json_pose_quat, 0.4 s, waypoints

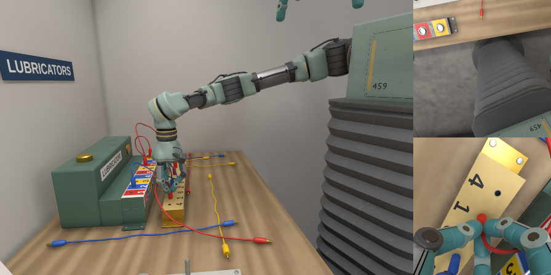R 601 -304 76, 1 0 -100, 94 -35 1, 3, tips 0 -8 146, 9 5 146, -8 5 147. L 379 -21 519, 0 0 -100, 0 -100 0, 142, tips 0 82 147, 71 -41 147, -71 -41 147. Base. Camera 761 344 384, -39 -89 -23, -91 41 -3
{"right": {"position": [0.601, -0.304, 0.076], "rotation": [0.002, 0.820, 0.572, 0.006], "gripper": 0.003, "thumb": [0.000, -0.008, 0.146], "index": [0.009, 0.005, 0.146], "middle": [-0.008, 0.005, 0.147]}, "left": {"position": [0.379, -0.021, 0.519], "rotation": [0.000, 1.000, 0.000, 0.000], "gripper": 0.142, "thumb": [0.000, 0.082, 0.147], "index": [0.071, -0.041, 0.147], "middle": [-0.071, -0.041, 0.147]}, "base": [0.000, 0.000, 0.000]}

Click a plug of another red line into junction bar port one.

{"right": {"position": [0.601, -0.306, 0.078], "rotation": [-0.001, 0.820, 0.572, 0.000], "gripper": 0.000, "thumb": [0.000, -0.002, 0.143], "index": [0.001, 0.001, 0.142], "middle": [0.001, -0.001, 0.142]}, "left": {"position": [0.383, -0.023, 0.517], "rotation": [0.000, 1.000, 0.000, -0.001]}}
